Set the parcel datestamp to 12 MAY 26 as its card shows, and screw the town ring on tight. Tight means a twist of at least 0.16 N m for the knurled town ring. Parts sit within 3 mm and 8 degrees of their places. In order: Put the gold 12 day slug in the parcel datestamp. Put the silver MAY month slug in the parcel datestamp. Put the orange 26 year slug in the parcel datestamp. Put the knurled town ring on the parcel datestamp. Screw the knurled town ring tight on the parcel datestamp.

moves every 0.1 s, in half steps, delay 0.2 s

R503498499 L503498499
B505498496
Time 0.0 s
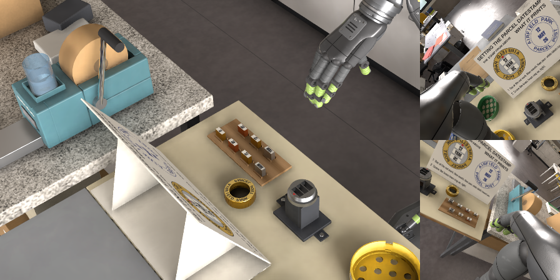C545 R548717581500600500411500454096t515488623i521606624m504606625r487607622l472604602e587699663 L539706486500600500589500546096t515512623i521394624m504394625r487393622l472396602e607710460

B517495485
B531490472
B539487464
B540486464
B531489473
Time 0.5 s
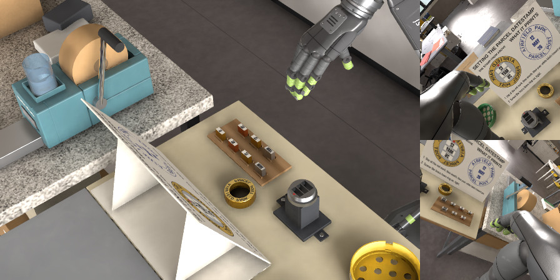C545 R540717586500600500408500461096t515488623i521606624m504606625r487607622l472604602e583699666 L524706493500600500592500540096t515512623i521394624m504394625r487393622l472396602e588710462

B516495486
hold
hold
hold
hold
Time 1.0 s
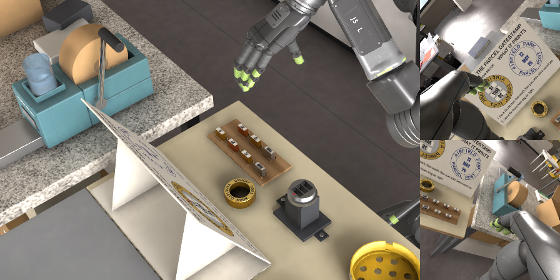C545 R533717591500600500406500465096t515488623i521606624m504606625r487607622l472604602e581699668 L513705498500600500594500535096t515512623i521394624m504394625r487393622l472396602e575710464

hold
hold
hold
hold
hold
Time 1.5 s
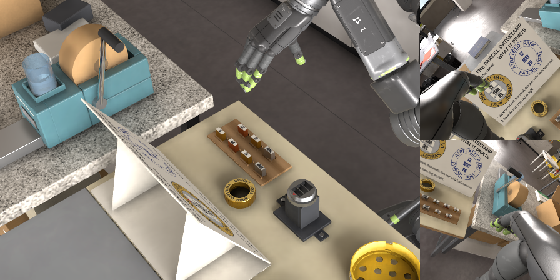C545 R531718591501600500406501465096t515488623i521606624m504606625r487607622l472604602e580700668 L510706498500600500594499535096t515512623i521394624m504394625r487393622l472396602e575710465

hold
hold
Li499500500m500504500
Li498500500m500524497r500516501l500505502
Li496500500m501551480r500543492l502529507
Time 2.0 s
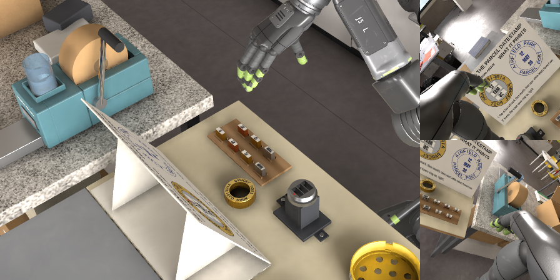C545 R532718591500600500406500465096t515488623i521606624m504606625r487607622l472604602e580700668 L511706498500600500594500535096t515512623i521394624m504394625r487393622l472396602e575710464

Li495500500m502555456r502562465l506558491
Lm502535456r503548448l507559463
Lm501512473l505533455
Lm501503492l501507466
Lm500501495l500500489
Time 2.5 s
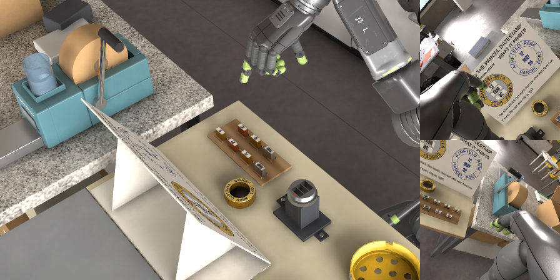C545 R532718591500600500406500465096t515488623i521606624m504606625r487607622l472604602e580699668 L511706498500600500594500535071t515512623i515396624m506455579r490460574l479462574e575710464

Lt500499500i500502500r500500495l500500495
L499516515500514500500t500493501i500507501e500506494
L495540535500530500500t500488501i500512500e502512484
L491562550500538500500t500485501i500508499e505518476
L488572558500542500500t500487500e507512477
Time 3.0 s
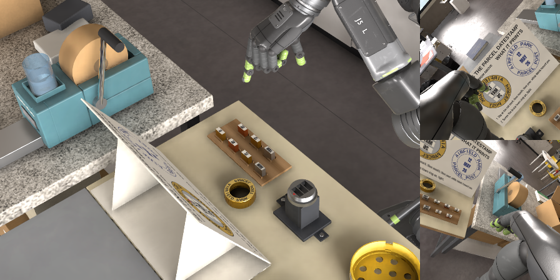C545 R532718591500600500406500465096t515488623i521606624m504606625r487607622l472604602e580700668 L511710501500600500596500527060t515506624i515405627m506456574r490460566l478461560e575711463

L487576561502542501500t500487500i500506499e506516479
L489576562502542501500t500487500i500511500e495532490
L490580560502544501500t500487500i500513500e483548500
L488582560500544500500t500489500i500513500e481554505
L487582555502542501500t499500500i500502500
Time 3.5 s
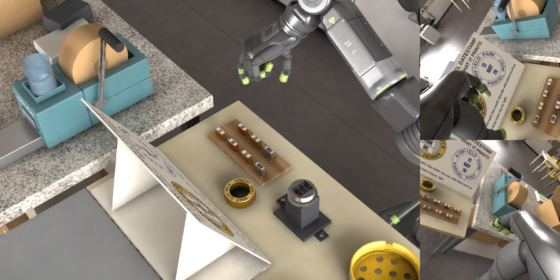C545 R532718591500600500406500465096t515488623i521606624m504606625r487607622l472604602e580699668 L507729517500600500600500491032t515485624i515420625m506456574r490460566l478461560e575718459

L490584554502542501500t501488498i501514498m500500498r500499498l501500498
L491586550502542501500t500501500i500503500m501500500r500499500l501500500
L492586548500542500500t500497500i499503500m500500501r500500501
L492588544500542500500t500492499i500508499m499500500r499500500l500499500
L493590540500542500500t500501500i500499500m499500500r500500501l500500501
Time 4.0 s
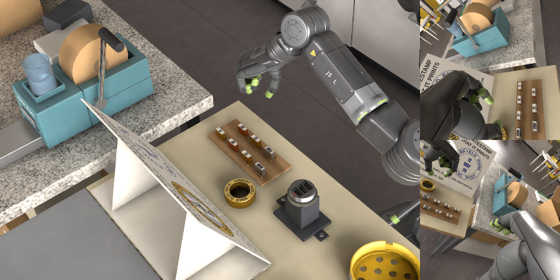C545 R532718591500600500406500465096t515488623i521606624m504606625r487607622l472604602e580699668 L505748529500600500591500459018t515477624i516431625m507456573r490459565l479461559e571729461

L495594535502542501500t500501500
L496596528502542501500i499495501
L496586522502542501500
L497574520500542500500
L499548513500530500500r500500499
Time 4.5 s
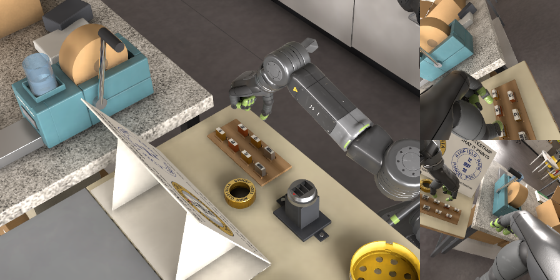C545 R532718591500600500406500465096t515488623i521606624m504606625r487607622l472604602e580699668 L503771538500600500571500429019t515477624i515429625m506457574r490460567l479461560e569745465

hold
hold
hold
hold
hold
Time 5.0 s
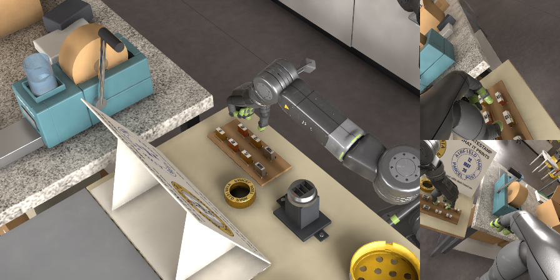C545 R532718591500600500406500465096t515488623i521606624m504606625r487607622l472604602e580699668 L502779540501600500558500419019t515477624i515429625m506457574r490460566l479461560e569752468

hold
L503496499
hold
hold
L503496497
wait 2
L503524499e504508495
L504550500
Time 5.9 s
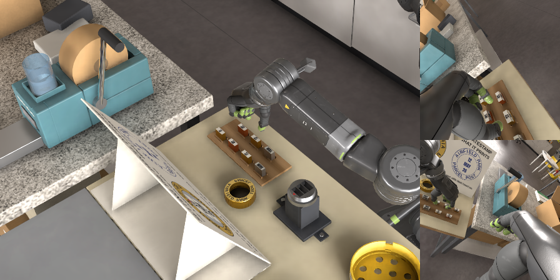C545 R532718591500600500406500465096t515488623i521606624m504606625r487607622l472604602e580699668 L502779540501600500558500419019t515477624i515429625m506457574r490460566l479461560e569752468

L505564498499502502500
L503556499501502503500
L501540498
L503526499
L503510499
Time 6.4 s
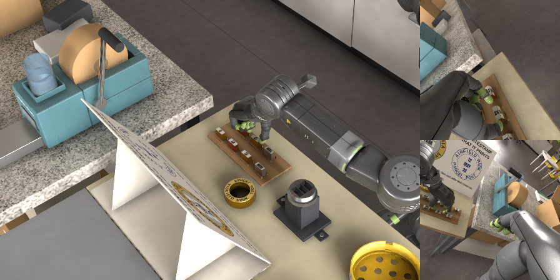C545 R532718591500600500406500465096t515488623i521606624m504606625r487607622l472604602e580699668 L502792540500600500557500418019t515477624i515429625m506457574r490460566l479461560e570758467

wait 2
Lt500498500i500503500
Lt500493500i500508500
Lt500489500i501512500
Lt500490501i500506500
Lt500500499i500503499l500500499
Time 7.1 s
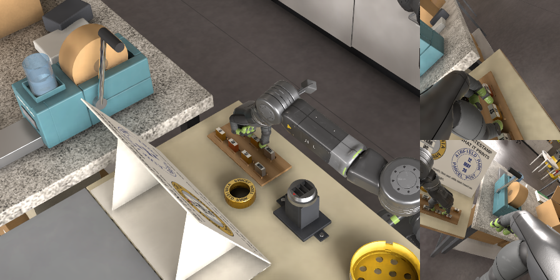C545 R532718591500600500406500465096t515488623i521606624m504606625r487607622l472604602e580699668 L502793540500600500557500418013t515473624i515433626m506457574r490460566l479461560e571759467

L503494499t501495498i501508497m501500499r500500499l500500498
L501470496500498500500t501490496i502514495m501500497r500500497l501500497
L503440493t501486496i502514496
L512418475500500500500t501485496m500500497r500500497l501500497
L522412453m500500497r500500497
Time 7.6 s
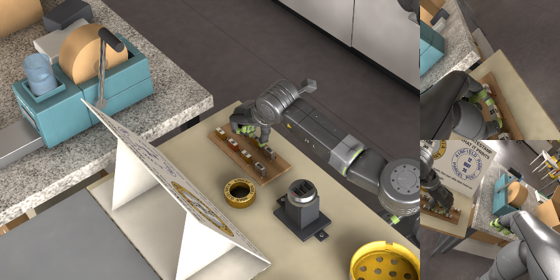C545 R532718591500600500406500465096t515488623i521606624m504606625r487607622l472604602e580699668 L502790540500600500558500419011t515473624i515437625m507456572r490460564l479461558e570757466

L529420430i502514496m500500497l500500497e519462445
L534432417m500500497r500500497e529468436
L538442407
L539444406m500500497r499500497l500499498
L539448406
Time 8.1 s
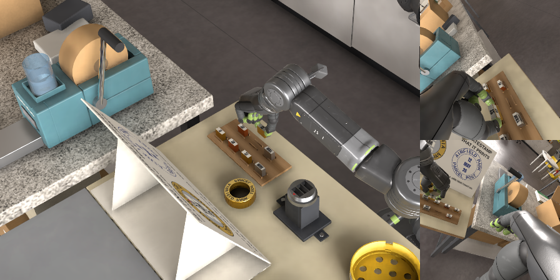C545 R532718591500600500406500465096t515488623i521606624m504606625r487607622l472604602e580699668 L508772525499600500558500418011t515472624i515436625m507456568r491460560l479461554e575749453

L539450406m500500497r500499498l500499498
L538460401
L535474398
L532496394m500499499r499499499l500499499e554502448
L528516399e555510452
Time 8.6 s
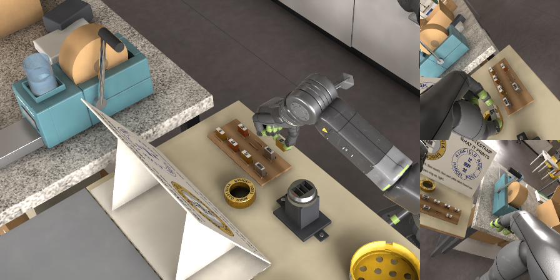C545 R532718591500600500406500465096t515488623i521606624m504606625r487607622l472604602e580700668 L516761504499600500558501418011t515472624i515436625m507456564r490459557l479460552e584746441

L521536424
L511546455r500498499l500499500
L505534482
hold
hold
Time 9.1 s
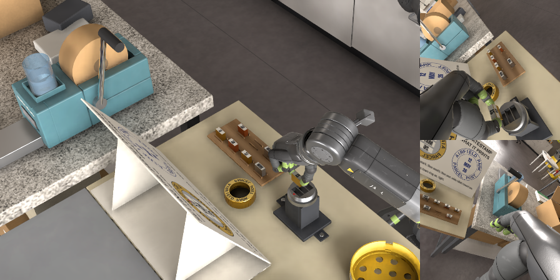C545 R532717591500600500406500465096t515488623i521606624m504606625r487607622l472604602e580700668 L521767483500600500558501418011t515472624i515436625m507455563r490457556l478458551e596751431

hold
hold
hold
L502502501
L502508501
L502514501
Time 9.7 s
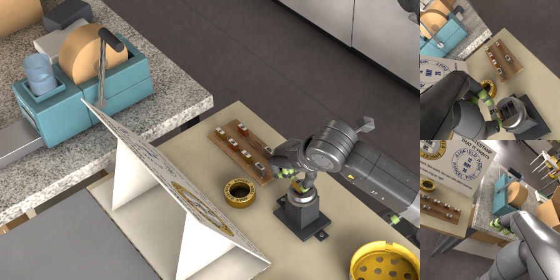C545 R532717591500600500406500465096t515488623i521606624m504606625r487607622l472604602e580700668 L521768483500600500558500418011t515472624i515436625m507455563r490457556l478458551e596751431

L500520500
L502522501
L503514499
L503504499
hold
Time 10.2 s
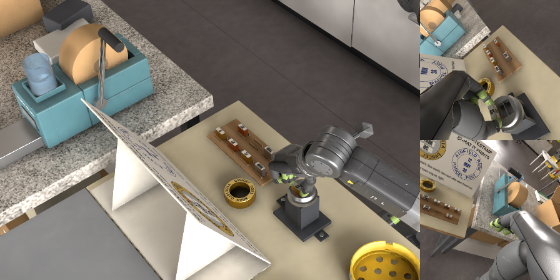C545 R532718591500600500406500465096t515488623i521606624m504606625r487607622l472604602e580700668 L521773483500600500558500418011t515472624i515436625m507455563r490457556l478458551e597753431

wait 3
L502500501
hold
hold
Lt501492498i501507498
Lt500499500i501500500
Lt500501500i500499500
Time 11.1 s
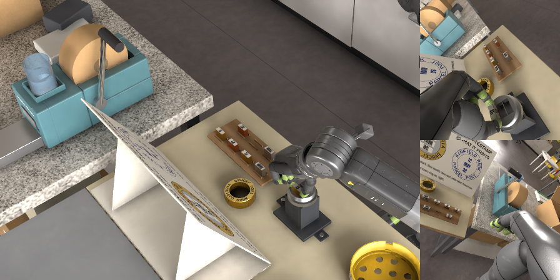C545 R532718591500600500406500465096t515488623i521606624m504606625r487607622l472604602e580700668 L521773483500600500558500418011t515472624i515437625m507455563r490457556l478458551e597754431

Lt500501500i500498500
Lt500502500i499498500
L502496501t500502500i500497500
L500474504t501504500i500493500m500500502r500502504l501502502
L497450514m500501507r500501503l500501502
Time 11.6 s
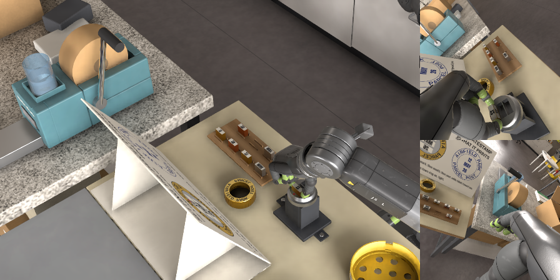C545 R532718591500600500406500465096t515488623i521606624m504606625r487607622l472604602e580700668 L521773483500600500558500418016t515475624i515434625m507455563r490457556l478458551e597754431

L488444547t500501500i500496500m500502508r500502507l501502506
L480460585i500499500m499501507r500500504l500500504
L474488608i500501500m499500505r500500504l500501502e443482549
L472512611r500500502l500500502
L474536606r500500502
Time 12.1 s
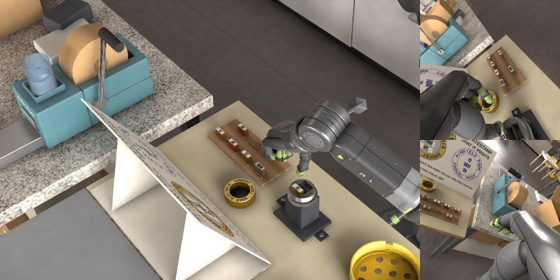C545 R532717591500600500406500465096t515488623i521606624m504606625r487607622l472604602e580700668 L518764498500600500558500418020t515478624i515429625m506457572r490459563l478460556e588748438

L476550600
L478562596r500500502l500500502
L480568591r500501501
L484570575r500501501l501500501
L488564553l501501501
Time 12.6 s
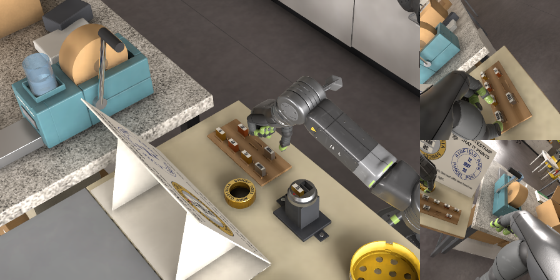C545 R532718591500600500406500465096t515488623i521606624m504606625r487607622l472604602e580700668 L512775521500600500558500418020t515478624i515429625m506457574r490459565l478460559e579751449

L494540528
hold
hold
L503498499500500500500
L503498499
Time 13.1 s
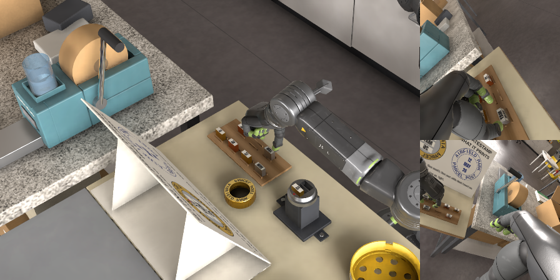C545 R532718591500600500406500465096t515488623i521606624m504606625r487607622l472604602e580699668 L509786530500600500558500418020t515478624i515429625m506457574r490460566l479461560e575758457

L503510499
L503530497
L504540495
L503532497e506512496
L503516499
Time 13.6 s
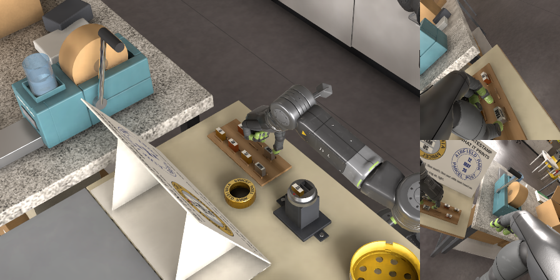C545 R532718591500600500406500465096t515488623i521606624m504606625r487607622l472604602e580699668 L510791530500600500558500418020t515478624i515429625m506457574r490460566l479461560e576760457

L503506499
L503500499
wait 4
L503496499
hold
hold
hold
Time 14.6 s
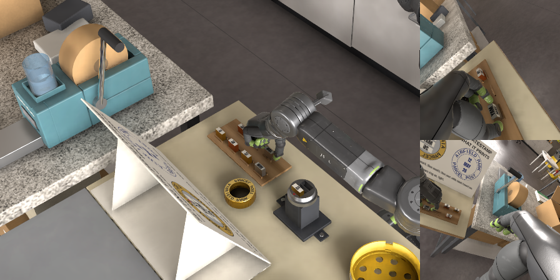C545 R532718591500600500406500465096t515488623i521606624m504606625r487607622l472604602e580699668 L510793530500600500558500418020t515478624i515429625m506457574r490460566l479461560e576761456

Lt500497500i500502500
Lt500492500i500508500
Lt500488500i500511500
Lt500497500i500505500
L501496498t501495498i501505498m500500499r500500499l500500499
L501492498t501490496i501510496m500500497r500500497l500500497
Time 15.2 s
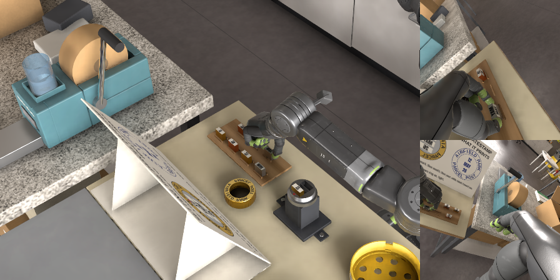C545 R532718591500600500406500465096t515488623i521606624m504606625r487607622l472604602e580699668 L510793530500600500558500418011t515472625i515434626m506457574r490460566l479461560e576761456

L503468497t502485496i502513496l501500497
L505440493t501486496m500500497r500500497
L510416478m500500497r500500497l501499497
L518406460m500500497
L527410440m500500497r500500497
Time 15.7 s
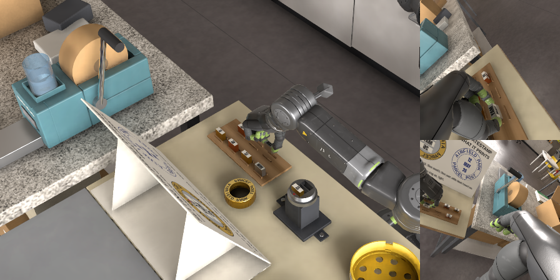C545 R532718591500600500406500465096t515488623i521606624m504606625r487607622l472604602e580699668 L510784528500600500558500418010t515471624i516435625m506457570r490460562l479461556e576756455

L532418427m500500497r500500497l500500498
L536428417
L538432414m500500497r500499497l500500498e537466448
L537444409
L535460404
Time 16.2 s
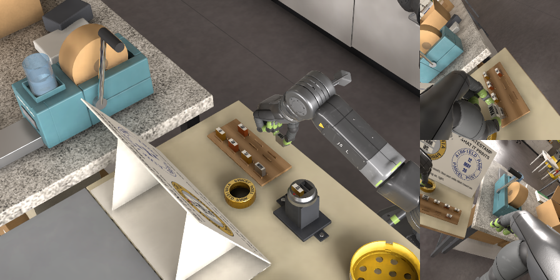C545 R532718591500600500406500465096t515488623i521606624m504606625r487607622l472604602e580700668 L517764511500600500558500418010t515470624i516435625m506456566r490460558l479460553e583748443

L533488399m500499498r499499499l500499499
L530512400
L519536422
L510546452i501514496r500498499l500499499
L503536480
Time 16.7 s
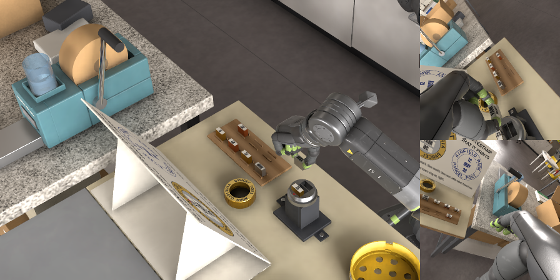C545 R532717591500600500406500465096t515488623i521606624m504606625r487607622l472604602e580700668 L524763488500600500558500418010t515470624i516435625m506455563r490458556l478459552e595749432

hold
hold
hold
hold
L501502498
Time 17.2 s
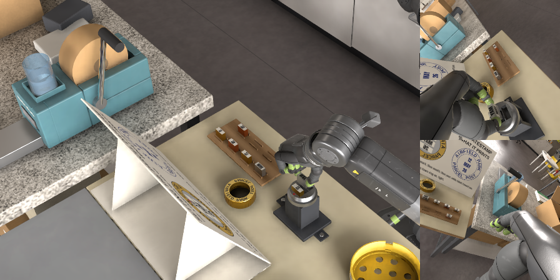C545 R532717591500600500406500465096t515488623i521606624m504606625r487607622l472604602e580700668 L524767485500600500558500418010t515471624i515435625m506455563r490457556l478459551e597752431

L499506497
L499512497
L501514498
L503518499
L504520500
L503514499
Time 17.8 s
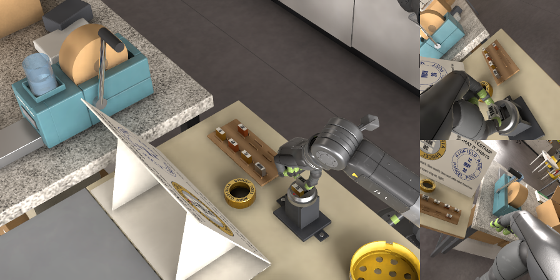C545 R532718591500600500406500465096t515488623i521606624m504606625r487607622l472604602e580700668 L524770485500600500558500418010t515471624i515435625m506455563r490457556l478459551e598753430

hold
hold
hold
hold
hold
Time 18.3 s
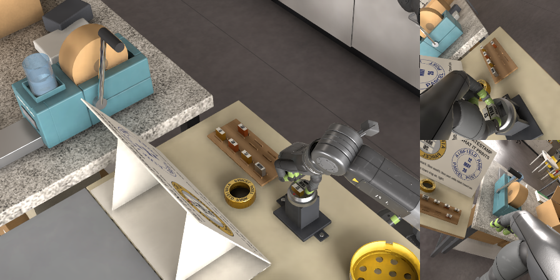C545 R532718591500600500406500465096t515488623i521606624m504606625r487607622l472604602e580700668 L524773485500600500558500418010t515471624i515435625m506455563r490457556l478459551e598754430

L502500501
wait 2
Lt500494498i501507498
Lt500499500i500499500
Lt500501500
Lt500501500i500498500
Lt500501500i500497500
